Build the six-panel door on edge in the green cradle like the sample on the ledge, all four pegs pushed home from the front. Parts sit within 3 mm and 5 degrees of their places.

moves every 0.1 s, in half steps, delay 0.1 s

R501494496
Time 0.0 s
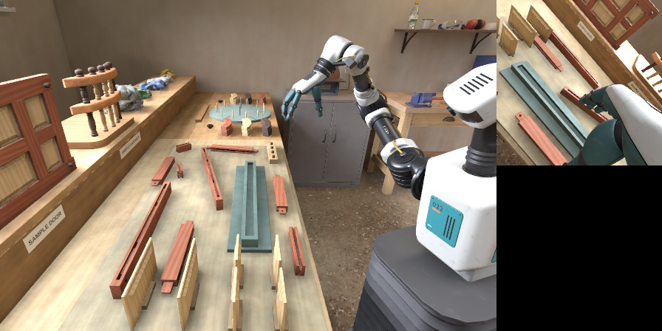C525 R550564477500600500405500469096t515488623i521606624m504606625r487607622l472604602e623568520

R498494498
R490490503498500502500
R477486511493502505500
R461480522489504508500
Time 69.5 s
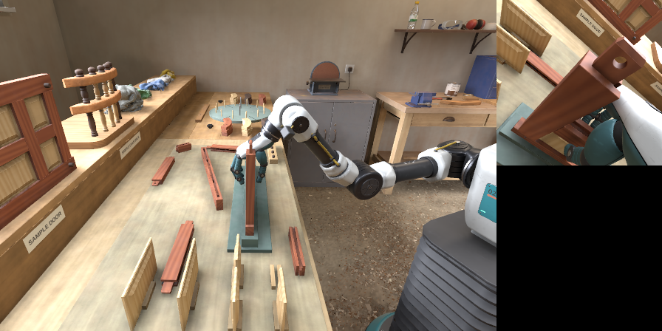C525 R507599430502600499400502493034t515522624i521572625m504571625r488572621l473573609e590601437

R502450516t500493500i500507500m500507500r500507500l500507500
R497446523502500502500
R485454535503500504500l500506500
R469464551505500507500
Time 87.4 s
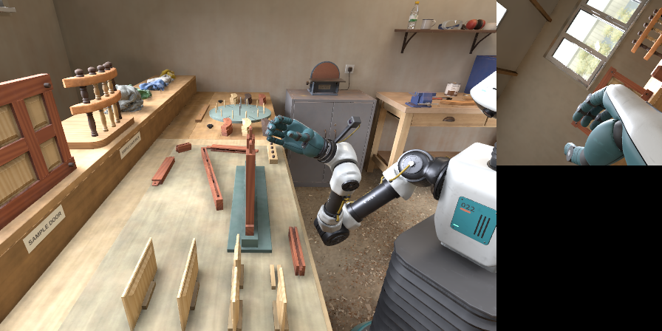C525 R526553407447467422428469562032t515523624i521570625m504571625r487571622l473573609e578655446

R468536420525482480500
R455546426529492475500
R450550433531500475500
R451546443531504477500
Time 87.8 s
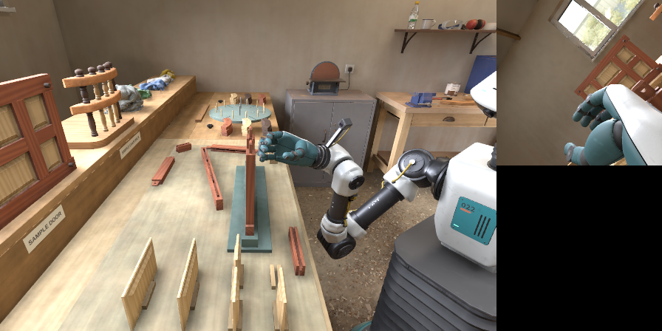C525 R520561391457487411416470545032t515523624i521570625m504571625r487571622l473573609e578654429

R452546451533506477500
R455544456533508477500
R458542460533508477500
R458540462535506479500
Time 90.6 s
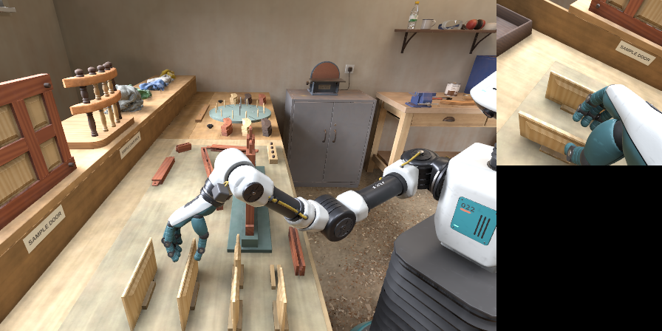C525 R473617368500596473400500500032t515523624i521570625m504571625r487571622l473573609e562614402

R504542487t501506500i500497500m500498500
R504534489t500503500i500497500m500497500l500497500
R503518493t501507498i500496499m500498499
Rt500499500i500499500m500499500
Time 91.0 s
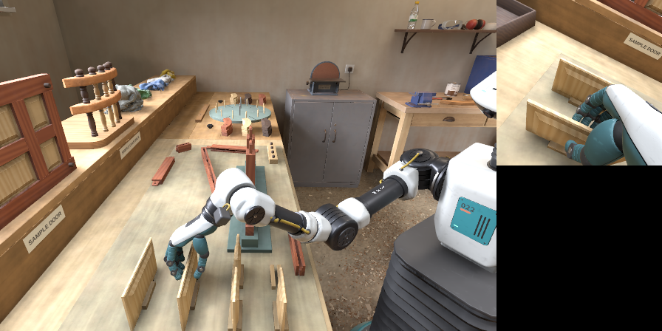C525 R473625366500596473400500500025t515528624i521567625m504568625r487568622l473570609e564619402

Rt500508498i500496499m500498499
Rt499500502i500498501m500496501r500495500l500495500
Rt499501501i500497500
Rt500500502i500497501m500496501r500494500l500495500
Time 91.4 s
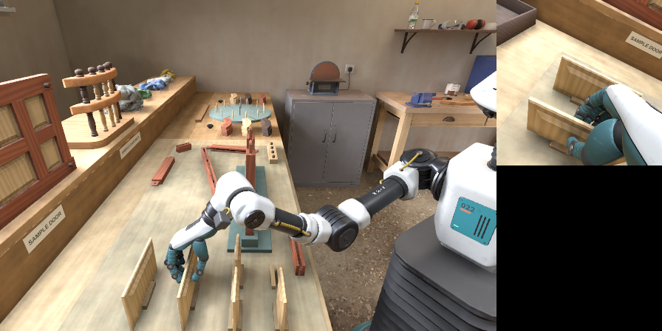C525 R473626365500596473400500500017t515532623i521564625m504566625r487567622l473569609e564619402

Rt500504500i500495500m500495500r500494500l500495500
Rm500494500r500494500l500495500
Rt500501500i500494500m500494500r500497500l500495500
Rt500507498i500497499m500499499r500498499l500495500
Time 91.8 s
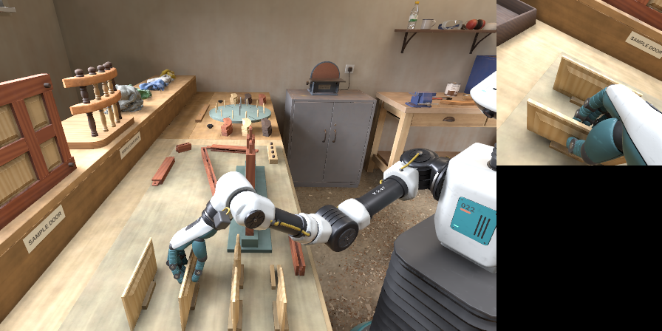C525 R473626365500596473400499500013t515532625i521560626m504560626r487560622l473561609e564619402

R504498499t502517494i500493497m500497497r500497499
Rt503527490i499490496m500496497r501496499
Rt503528489i499488495m500494497
Rr501495498l500497499
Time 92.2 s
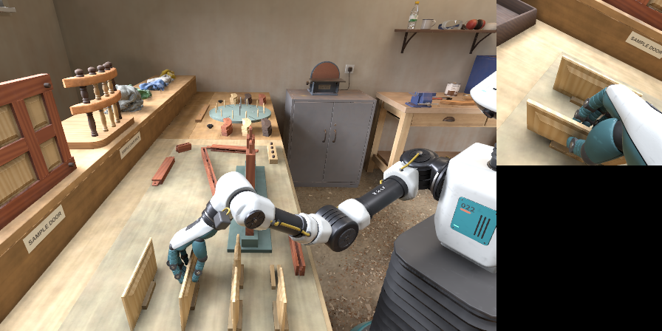C525 R473627365500596473400499499011t515533624i521559625m504560625r487559622l472558610e564619402

R504492499500494502500
R504486499501490504500l501497499
R504476501498492502500
R504466501
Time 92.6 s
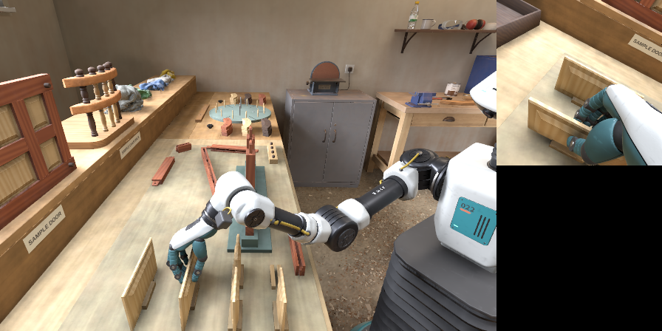C525 R473626365500596473400499495011t515534624i521559625m503559625r488559622l472557609e564619402

R504458501
R504456499
R502462500t500524490i500485494r500497499
R502472500
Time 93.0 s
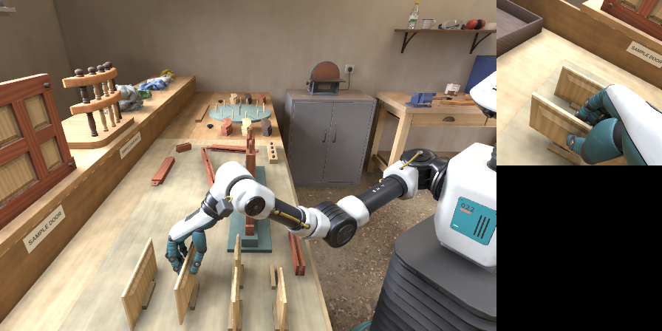C525 R473619365500596472400498494010t517535624i521561625m503559625r488558621l473556609e562614402

hold
R504490499
hold
hold
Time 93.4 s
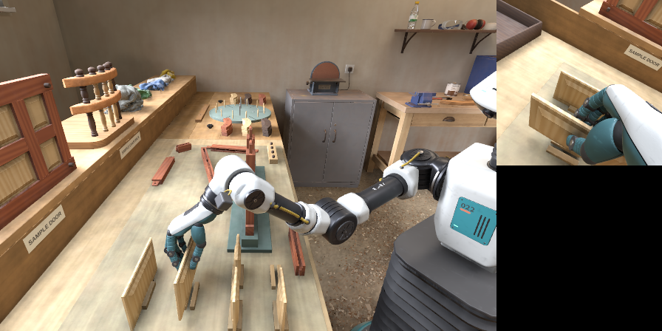C525 R473617365500596472400498494010t517534624i522560625m503559625r487558622l473556609e562613402

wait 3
R504496501
hold
Rt499524490
hold
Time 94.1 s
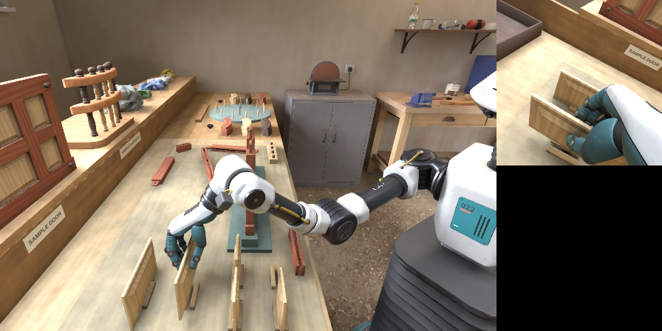C525 R473617365500596472400498494010t516534624i522560625m503559625r487558622l473556609e562613402

hold
R492470511501500504500
R477444524501500510500
R467420533502502514500
R465414536500502514500t498524490m501494498
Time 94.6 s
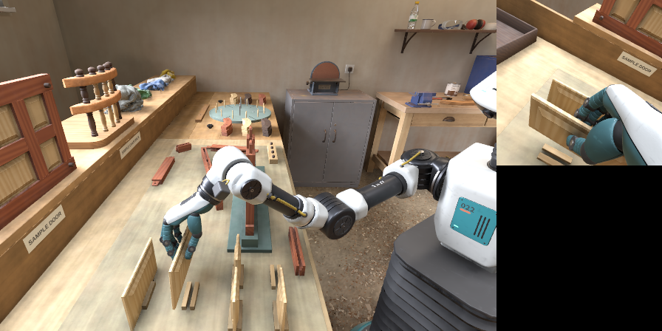C525 R469610368496596473400494494010t516534624i522560625m503559625r487558622l473556609e561609403

R463406540498502514500
R463406540498502516500
R463406540499502518500
R465408540497502519500
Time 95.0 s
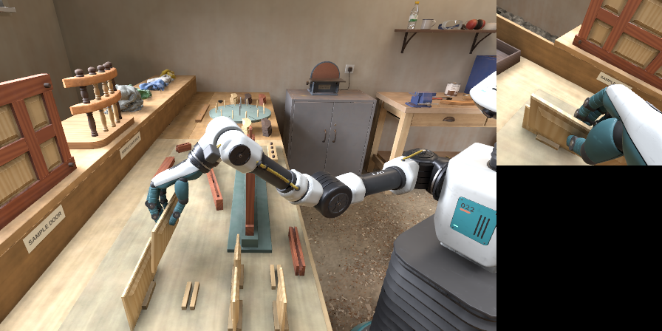C525 R459590377484595472402482496010t516534624i522560625m504559625r487558622l473556609e557591407

R471416537496502517500
R478432532498502514500
R490458518499500510500
R499482506
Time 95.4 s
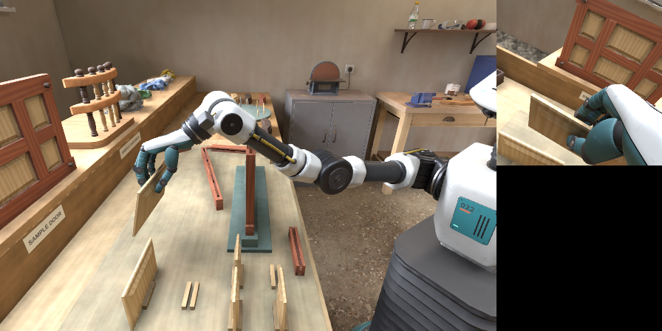C525 R453577383475592471404473497010t516534624i522560625m504559625r487558622l473556609e557581410

hold
hold
hold
Rt497524490l501499500
hold
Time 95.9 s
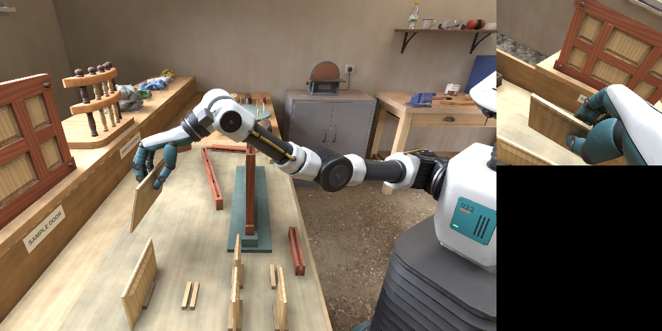C525 R453576384475592471404472497010t516534624i522560625m504559625r487558622l473556609e557579411

R508494499
hold
hold
hold
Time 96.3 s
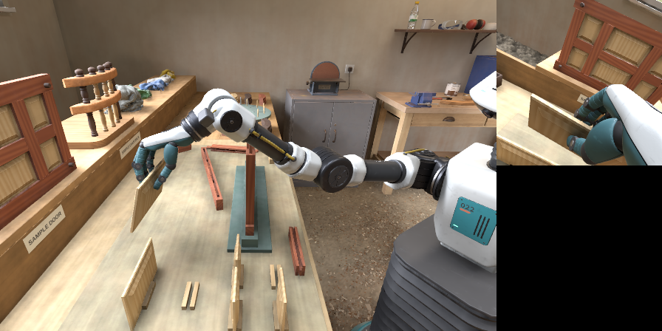C525 R453576384475592471404472497010t516534624i522560625m504559625r487558622l473556609e557579411

hold
B494497500
B484493500
B472488500
R514488512498502502500 B463483500
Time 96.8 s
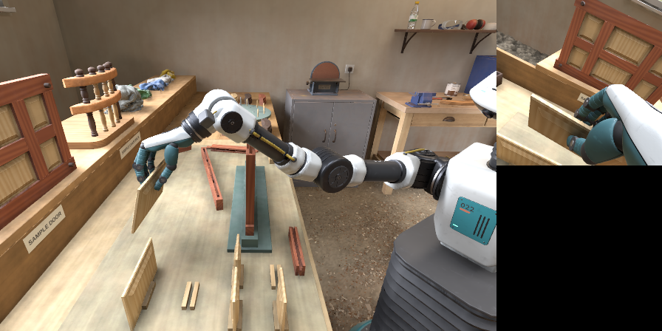C525 R455577386475592471404473496010t516534624i522560625m504559625r487558622l473556609e560580416

R513492508 B455479500
B449477500
B446476500
B448476501
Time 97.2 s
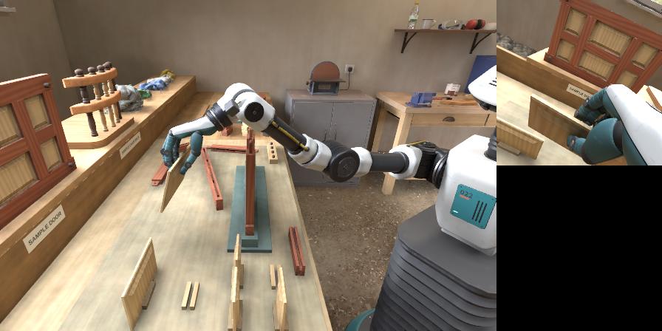C525 R467576406474592470404472498010t516534624i522560625m504559625r487558622l473556609e572581435

B451478501
B455480500
B463484500
B473488500
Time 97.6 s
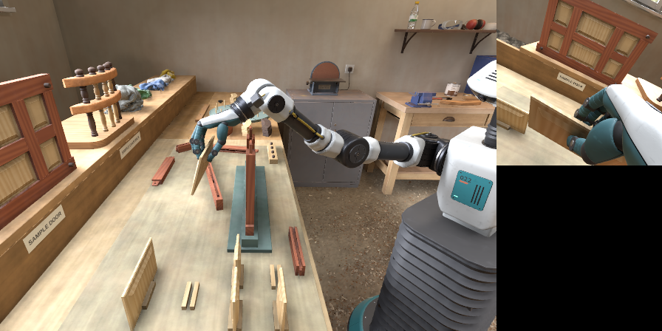C525 R478576422474592470404472497010t516534624i522560625m504559625r487558622l473556609e582580449

B484492500
hold
hold
hold
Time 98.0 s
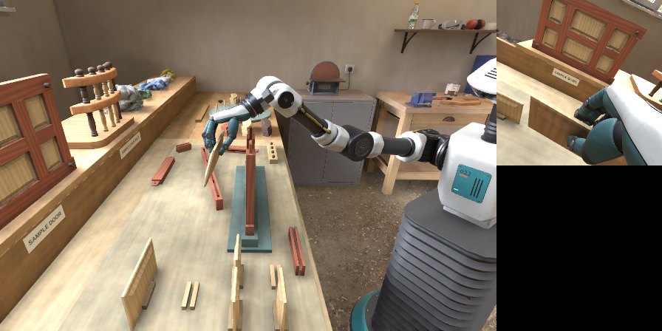C525 R483576429474592470404472497010t516534624i522560625m504559625r487558622l473556609e586580456

hold
hold
hold
hold
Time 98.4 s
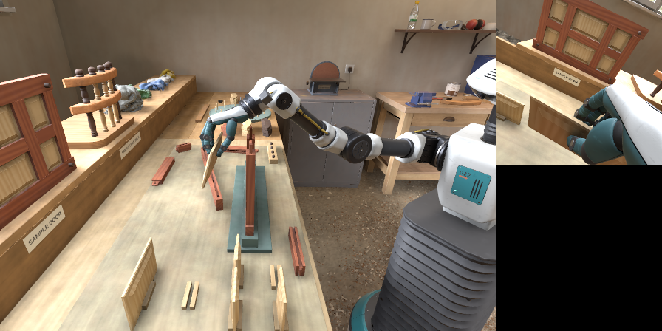C525 R482576429474592470404472497010t516534624i522560625m504559625r487558622l473556609e586581456

hold
Rt496524491l501498499
hold
R507496503
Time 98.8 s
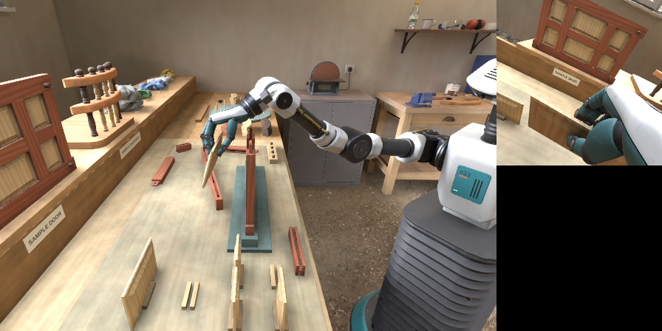C525 R482576429474592471404472497010t515534624i522560625m504559625r487558622l474556609e586581456

R509502523499500496500
R511514549499500490500
R513524573498500486500
R513530587498500486500
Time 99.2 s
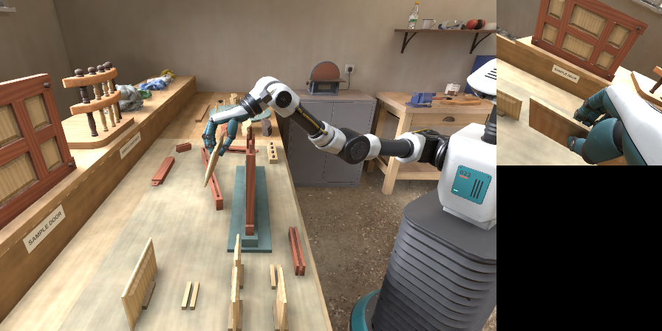C525 R483579435478593470403476498011t515533625i522559625m504559625r487558622l474556609e584585461

R518538590498502486500
R523544588496506484500t498525490i498487496m500495498l501499500
R534546582495506482500
R542544581497506482500
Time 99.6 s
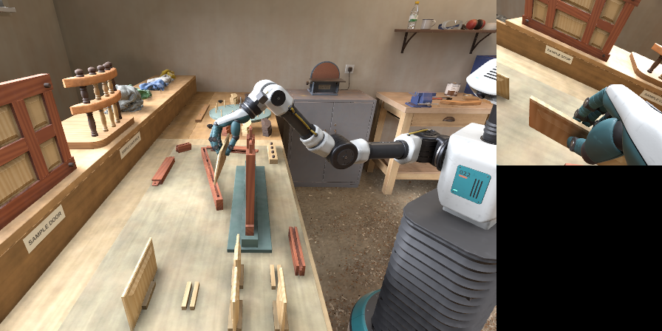C525 R486587451486594468401485500011t515533625i521559625m504559625r487558622l474556609e581593469

R550542579498504484500
R552540579500502486500
R551538571503498495500
R547536560509492503500t500525490l499499499
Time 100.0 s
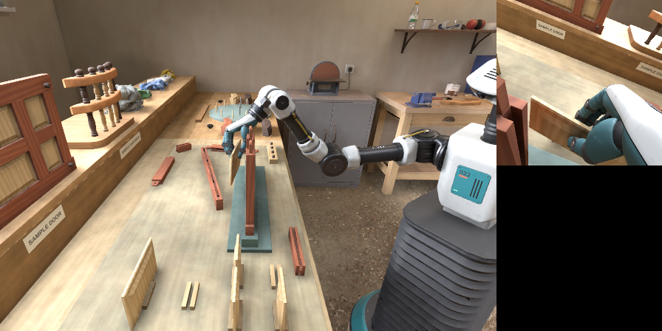C525 R496598470496594467400497503011t514534625i520559626m504559625r487558622l474556609e581610488

R548528539510484501500
R547516517507478493500
R535512493503480491500
R519514479501490496500
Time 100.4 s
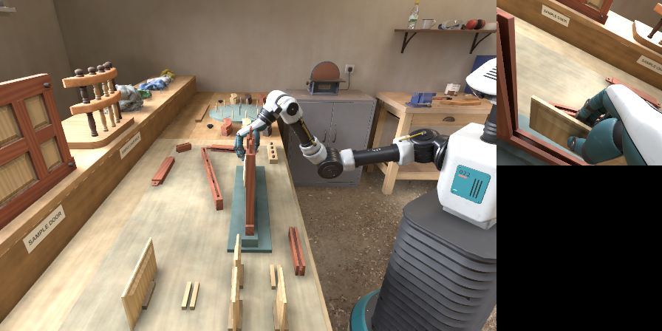C525 R506604477501596472400498492011t514534625i520560626m504559625r487558622l473556608e584617498

R507510481
hold
hold
hold
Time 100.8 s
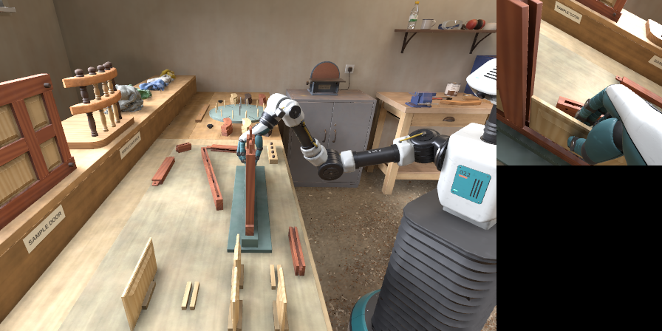C525 R507606474502596472401499489011t514534625i520560626m504559625r487558622l473556608e584619498

hold
hold
R502494498
hold
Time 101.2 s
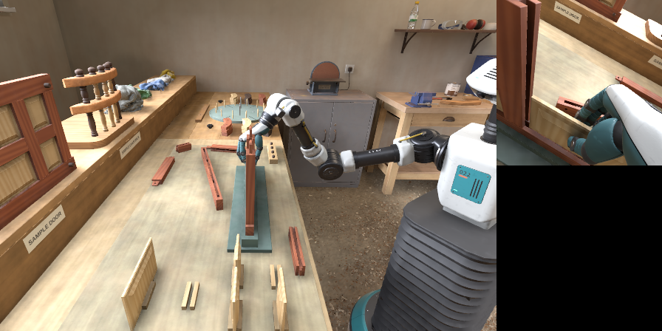C525 R506606474502596472401499489011t514534625i520560626m504559625r487558622l473556608e584619497

hold
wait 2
R502496498500502500500
R501498496
R503500493500502500500
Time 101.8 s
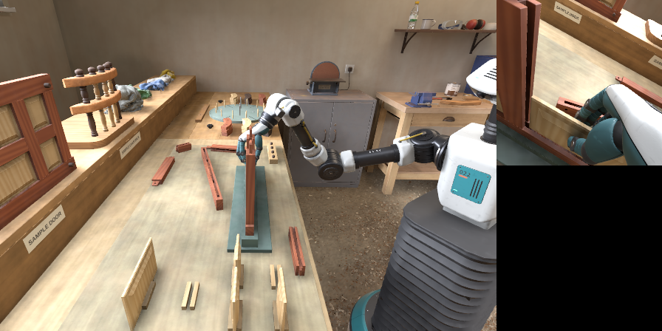C525 R506606474502596472401499490011t514534625i520560626m504559625r487558622l473556608e584618497

R503504495
R504506497
R504506497
R505502495t501525490i500486494l499500500
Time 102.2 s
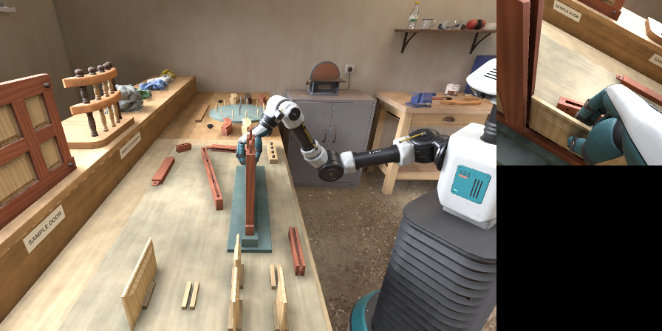C525 R506608473502596472400499490011t514534625i520560626m504559625r487558622l473556608e585620497

R504498489
R504496487
R504496487
R503498491
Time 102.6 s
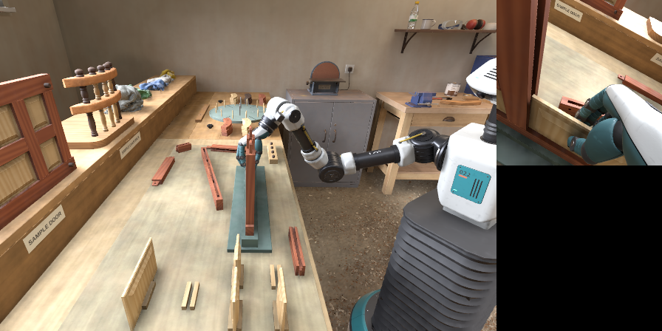C525 R506609471502596472400499490010t514534624i520560625m504559625r487558622l472556608e585621496

R503502495
hold
R504498499
R502494500
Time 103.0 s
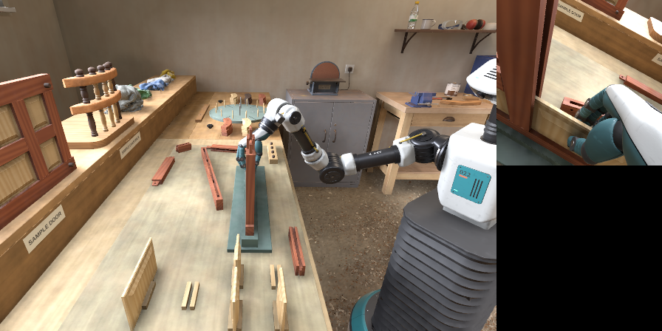C525 R506610470502596472400499491010t514534624i520560625m504559625r487558622l472556608e585621495

Ri500486495l501499500
hold
hold
hold
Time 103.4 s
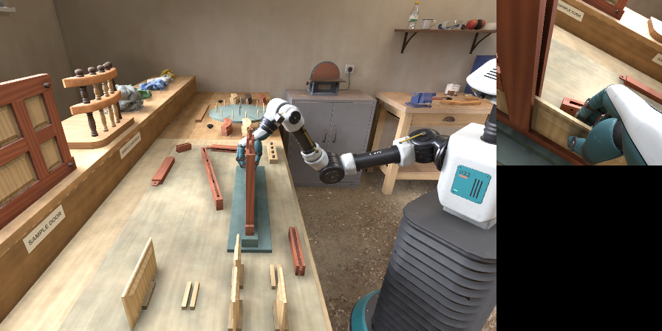C525 R506610470502596472400499490010t514534624i520560625m504559625r487558622l472556609e585621495

hold
R504496499t500513496i500493498m500497499r500499500
Rt499500500i500499500m500499500r500499500l500501500
Rt500498500i500502500m500502500r500502500l500502500
Rt500496500i500504500m500504500r500504500l500505500
Rt500493499i500509499m500509499r500508500l500511500
Rm500507500r500509500l499511500
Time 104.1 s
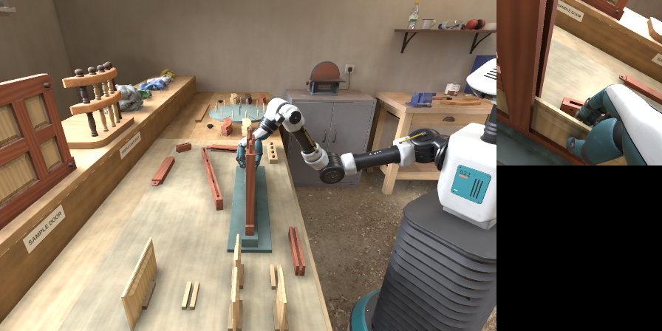C525 R506610470502596472400499491015t515531625i520562626m504561626r487559622l473558609e585621495

Rt500496500i501503500l500508500
hold
R504482501
R503458506
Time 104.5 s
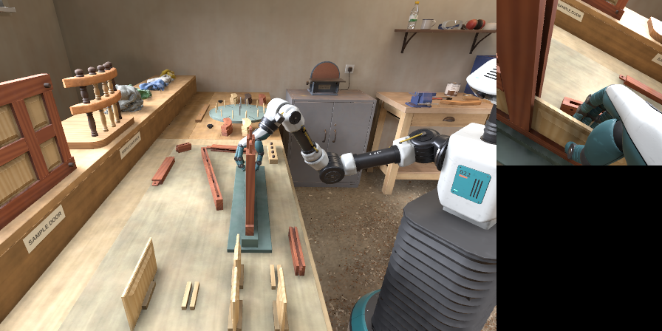C525 R506610470502596472400499490027t514525625i521568625m504568625r487568622l472569609e584621495

R503436510t501494500i500507500m500507500r500506500l500508500
R504430512
R507440507501502508500m500505500
R516462496501506520500t500498500r500502500
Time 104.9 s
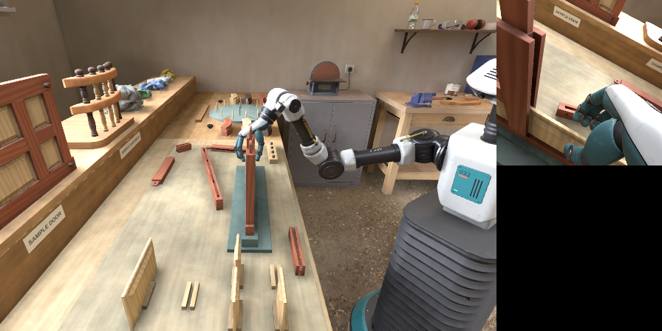C525 R506598472502596472400499491038t515521625i521573625m504574625r487573622l472576609e582612491

R522480485500510530500
R525490480499512535500
R531494475497510537500
R538500470495508537500
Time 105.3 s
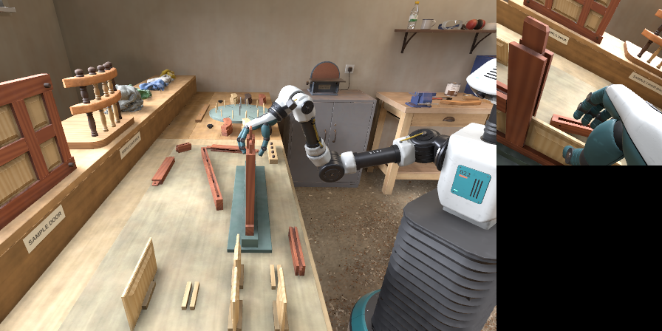C525 R509594469479594473403478498040t515519625i521574625m504574626r487574622l472577609e586624495

R550508458489504534500
R562520442482500529500
R564532430478496517500
R561542418477492506500
